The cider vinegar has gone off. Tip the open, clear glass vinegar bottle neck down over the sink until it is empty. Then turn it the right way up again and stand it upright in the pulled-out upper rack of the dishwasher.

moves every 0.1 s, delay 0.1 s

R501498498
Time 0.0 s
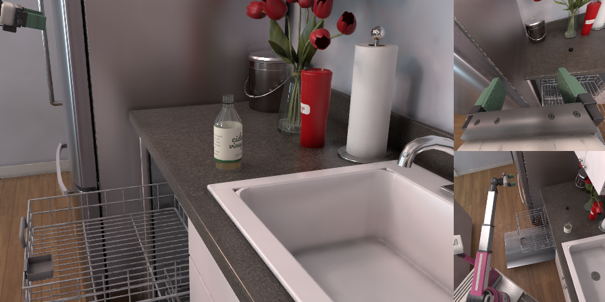C519 R366530620587525543543506410094e324525575

R503499496
R507500493
R514503486500499500500
R522507478499499501500
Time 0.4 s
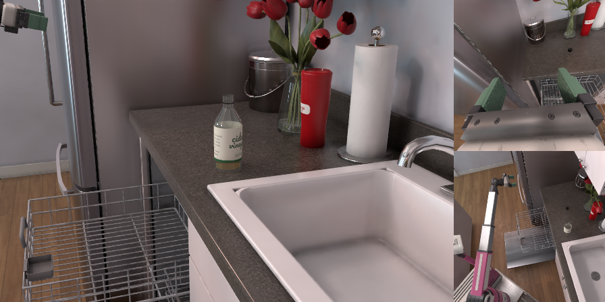C519 R369531617587525544543506410094e327526572

R530510471499499501500
R535512467499499501500
R538514464498498501500
R539514463
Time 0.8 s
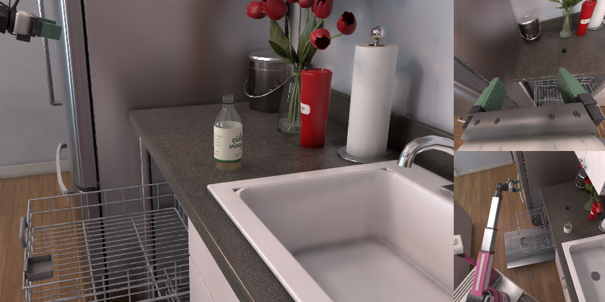C519 R384537604585527545545505411094e341531559

R539514463499499501500
R539514464498499501500
R539514464498499501500
R539514463499499501500
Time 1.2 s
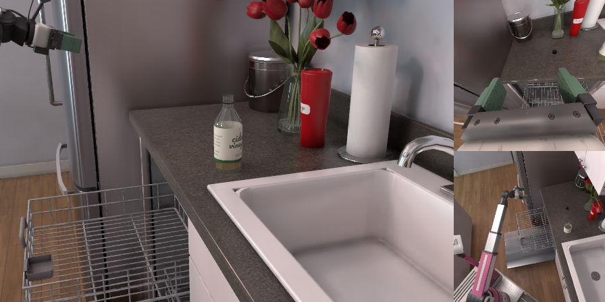C519 R401544589584529546547503412094e357537544

R539514463499500501500
R538514464499500501500
R538514464499499502500
R539514463498499501500
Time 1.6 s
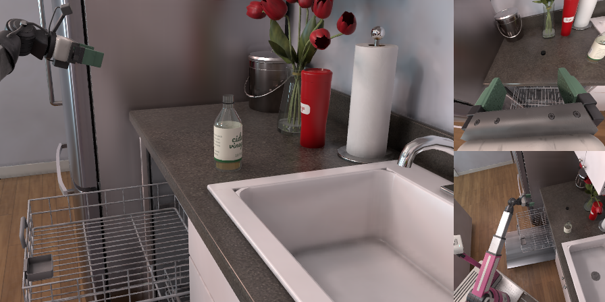C519 R418551574583532546548503412094e372543529

R539514463498500501500
R539514463
R538514464499500501500
R538515464499500502500
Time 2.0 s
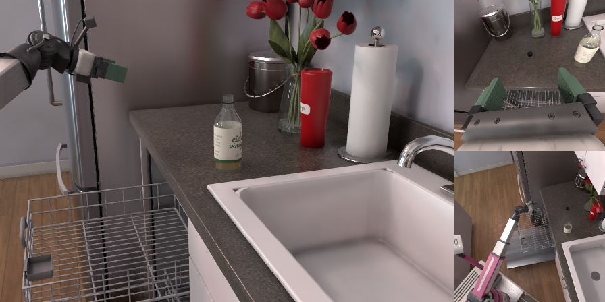C519 R436558559582534546548501412094e387548514

R539515464499500502500
R539514463498501501500
R538514463499501501500
R538514463499500502500
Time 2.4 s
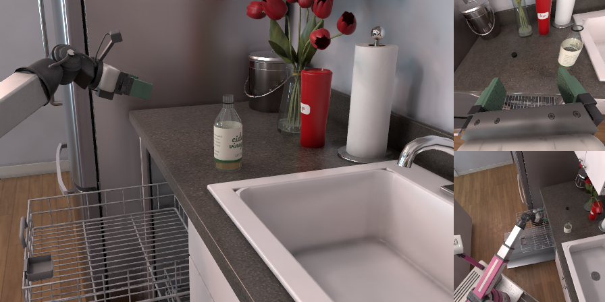C519 R453565544582537545548501412094e402554501

R539514463
R539514464499501501500
R536514466499501501500
R531511470499501501500
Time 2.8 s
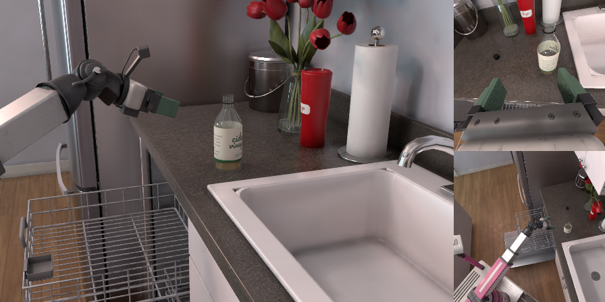C519 R470572529581539544548500412094e417559488

R523507477499501501500
R515504485
R508502492
hold
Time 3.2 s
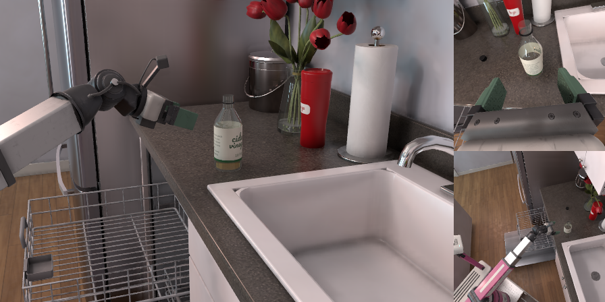C519 R477575522581540543547500412094e424561482

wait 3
R500498498
R500497498
R500497498
hold
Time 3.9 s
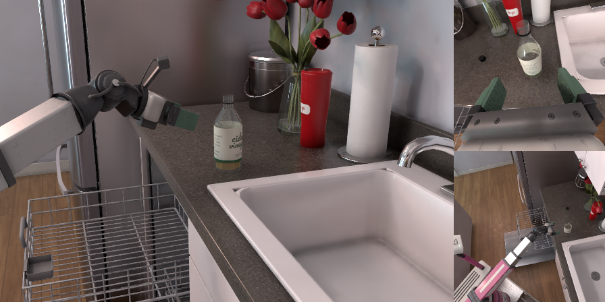C519 R477575522581540543547500412094e424561482

hold
R504500501
R508502503
R515506506
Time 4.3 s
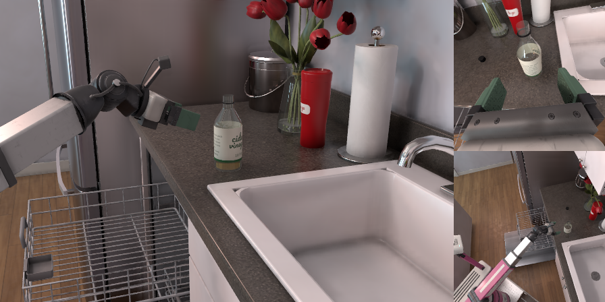C519 R479576523581540543547500412094e425562483

R523510510
R531514514
R534515516
R532515515
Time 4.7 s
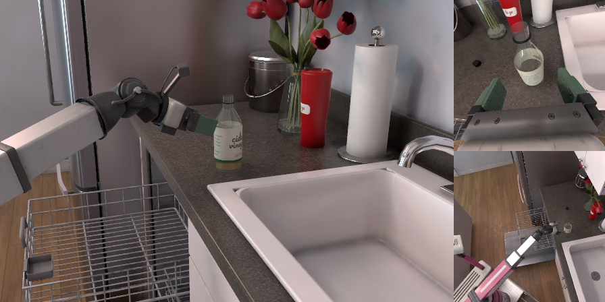C519 R491582529581540543547500412094e437567489

R528512513
R522509510
R516506508
R511504505
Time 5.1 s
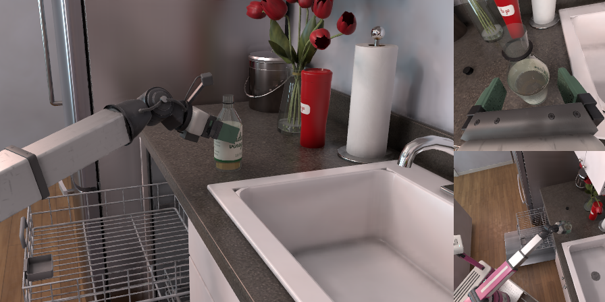C519 R501587535581540543547500412094e446571495

R508502503
R505500501
hold
R500499498500500501460
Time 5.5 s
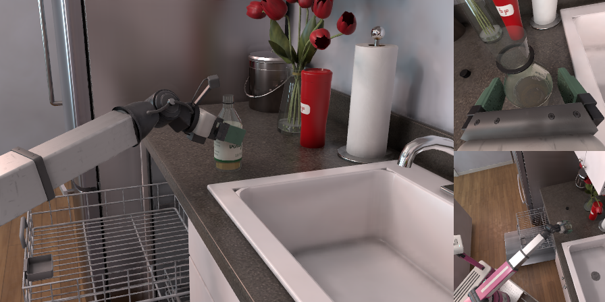C519 R504588536581540543547500412094e448572496

R500499498500500501460
R500498499500500500460
R500498499500500500460
R500498499500500500490
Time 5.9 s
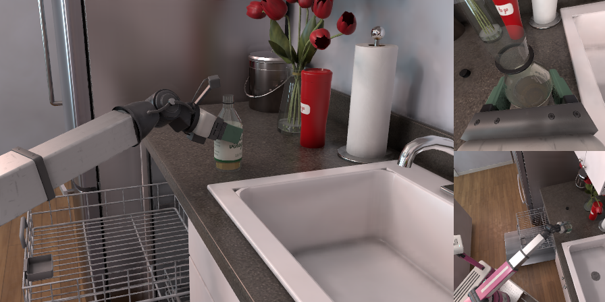C519 R504588536580541543547500412067e448572496

R500498499500500500490
R500498499501500500490
hold
hold
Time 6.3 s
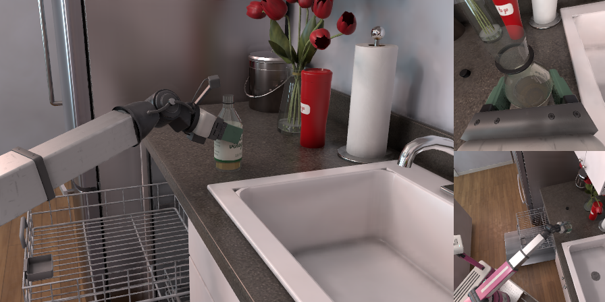C519 R504588536581541543547500412068e448572496

hold
hold
R500493499
R501487498
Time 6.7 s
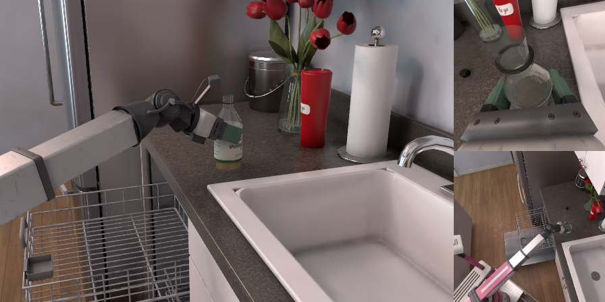C519 R504588536580541543547500412068e448571496

R503477495
R508469491500501499500
R520469482500503499500
R531475472500505500500
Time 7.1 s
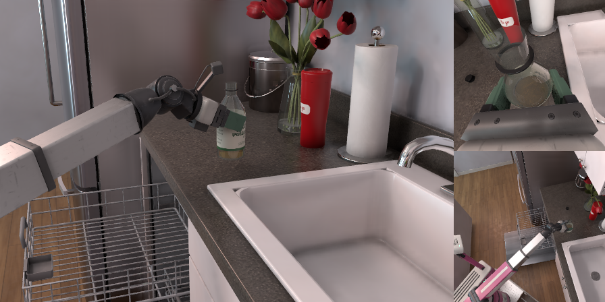C519 R508577532581541541545500411068e452562494

R538485466502507501500
R541494463505509501500
R542498463508510502500
R542499463511511504500
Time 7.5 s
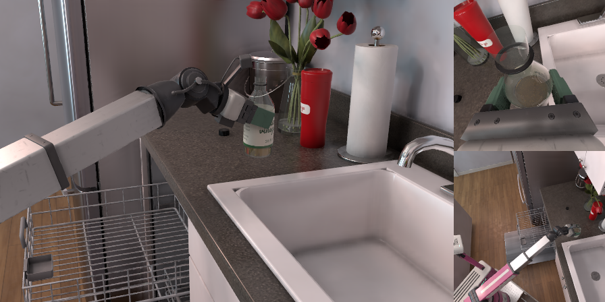C519 R526574517585540534534507406068e467559484

R541499463513512505500
R540499464514512504500
R538499466514512504500
R536499467514512504500
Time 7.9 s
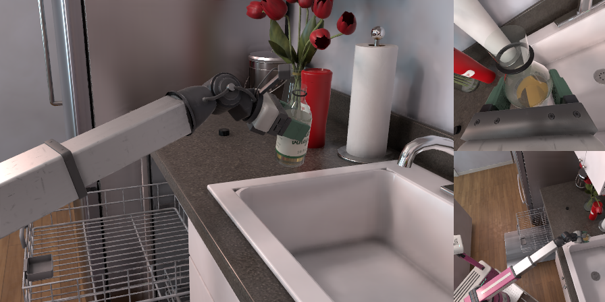C519 R544575503587541527516528405068e482560475

R532499470513511503500
R527498476511509502500
R518498483508506502500
R510497489505504501500
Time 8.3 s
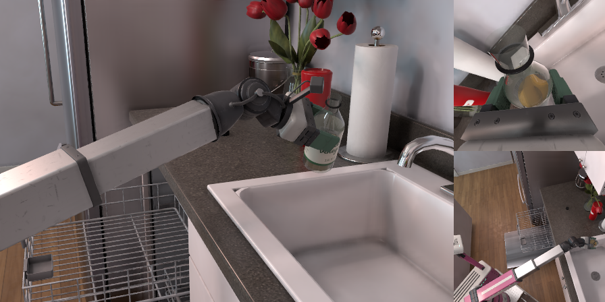C519 R556575493589541522502544410068e493560468

R504497494
R501497498501501500500
hold
hold
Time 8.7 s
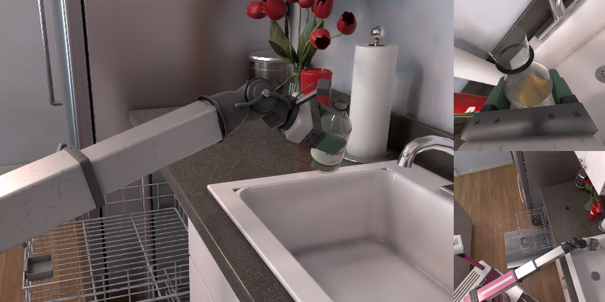C519 R558575491589541520499546411068e494560468

R499498499503501500500
R499498499506502501500
R500497499510504502500
R500497499513506503500
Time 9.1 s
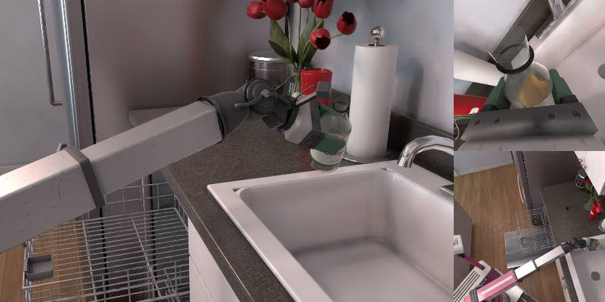C519 R558575491589541521496553415068e494560468

R499498499515507503500
R499498499516507503500
R500497499517507503500
R500497499517507503500
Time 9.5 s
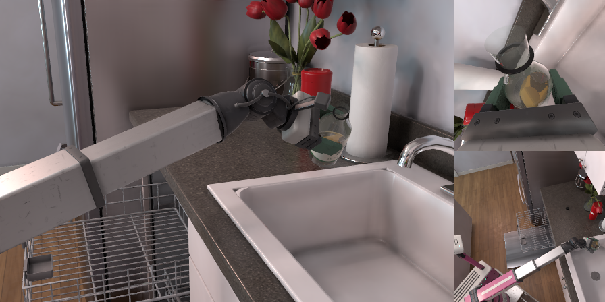C519 R557575492589541521484570431068e494560468

R499497499517507503500
R499498499517507502500
R500497499517507501500
R500497499517507501500
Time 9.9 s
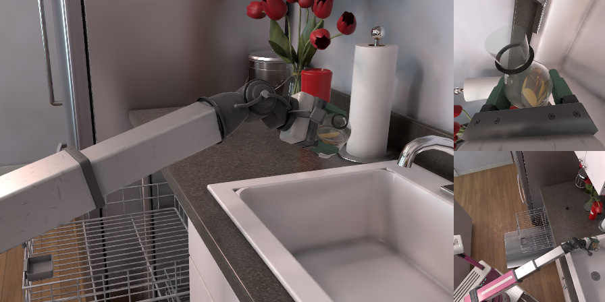C519 R557575492590539521475584453068e493561468

R499497499517507500500
R499497499518506499500
R500496499518506499500
R501496498518506498500
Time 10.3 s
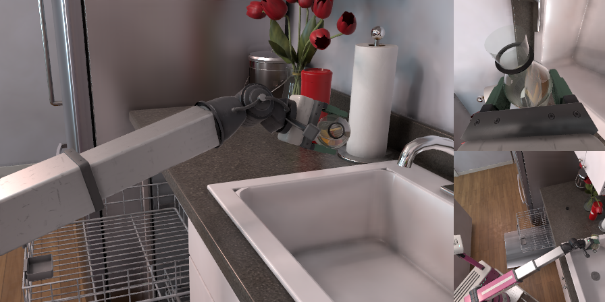C519 R557575492592533521471593479068e492563467

R500497499518505498500
R500497499518505498500
R500497499517505497500
R500497499517504496500
